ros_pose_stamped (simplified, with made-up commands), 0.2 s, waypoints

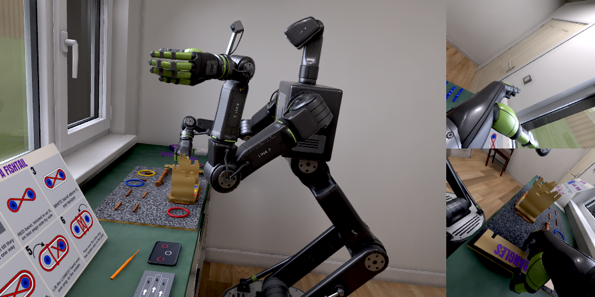R 453 -268 21, 0 1 -100, 1 100 1, 24, tips 17 19 107, 17 72 108, 6 44 68, -10 40 60, -21 40 54. L 456 421 518, 100 6 6, 5 -99 13, 96, tips 15 12 123, 21 -106 124, 4 -106 125, -13 -107 122, -28 -104 102. Base. Camera 285 1239 515, 1 -97 -24, -99 -3 10
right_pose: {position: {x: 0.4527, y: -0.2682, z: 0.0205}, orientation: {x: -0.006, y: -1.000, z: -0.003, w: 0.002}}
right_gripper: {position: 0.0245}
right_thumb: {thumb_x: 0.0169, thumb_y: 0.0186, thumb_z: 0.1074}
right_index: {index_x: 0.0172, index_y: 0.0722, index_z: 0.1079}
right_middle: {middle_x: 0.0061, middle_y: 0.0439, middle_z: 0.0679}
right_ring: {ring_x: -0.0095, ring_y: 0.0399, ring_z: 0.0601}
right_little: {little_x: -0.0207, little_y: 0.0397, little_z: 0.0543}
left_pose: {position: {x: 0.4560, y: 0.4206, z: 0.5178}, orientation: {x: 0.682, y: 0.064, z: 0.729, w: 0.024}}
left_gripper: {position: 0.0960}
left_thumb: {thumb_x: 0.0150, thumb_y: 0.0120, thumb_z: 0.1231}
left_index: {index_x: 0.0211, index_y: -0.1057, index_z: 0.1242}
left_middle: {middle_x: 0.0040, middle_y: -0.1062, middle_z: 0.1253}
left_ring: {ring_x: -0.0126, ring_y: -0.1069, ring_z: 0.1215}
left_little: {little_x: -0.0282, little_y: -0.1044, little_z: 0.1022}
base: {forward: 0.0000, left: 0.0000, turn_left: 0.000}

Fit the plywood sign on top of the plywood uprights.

right_pose: {position: {x: 0.4523, y: -0.2686, z: 0.0512}, orientation: {x: -0.002, y: -1.000, z: 0.001, w: 0.005}}
right_gripper: {position: 0.0103}
right_thumb: {thumb_x: 0.0168, thumb_y: 0.0246, thumb_z: 0.1054}
right_index: {index_x: 0.0182, index_y: 0.0642, index_z: 0.1050}
right_middle: {middle_x: 0.0061, middle_y: 0.0450, middle_z: 0.0627}
right_ring: {ring_x: -0.0095, ring_y: 0.0409, ring_z: 0.0571}
right_little: {little_x: -0.0208, little_y: 0.0409, little_z: 0.0513}
left_pose: {position: {x: 0.4560, y: 0.4207, z: 0.5178}, orientation: {x: 0.681, y: 0.064, z: 0.729, w: 0.024}}
base: {forward: -0.0001, left: 0.0002, turn_left: 0.000}
